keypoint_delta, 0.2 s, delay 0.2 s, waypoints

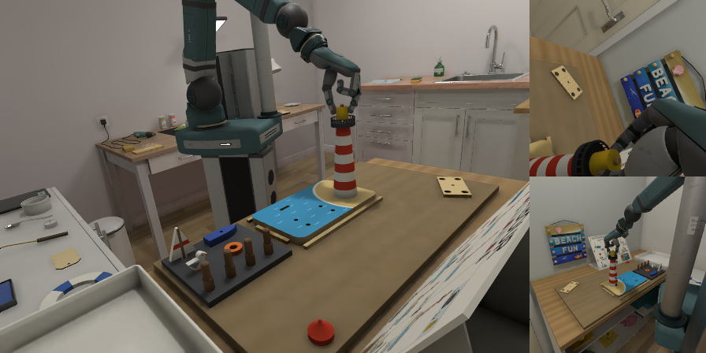R 165 126 752, -9 96 -27, 92 -2 -39, 12, tips 15 27 125, 16 64 125, 7 45 63. Base. Camera 1239, -4 34 94, 99 12 0

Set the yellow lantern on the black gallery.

R490497472532508552502509551t501508498i501491497m500500500 B500500500
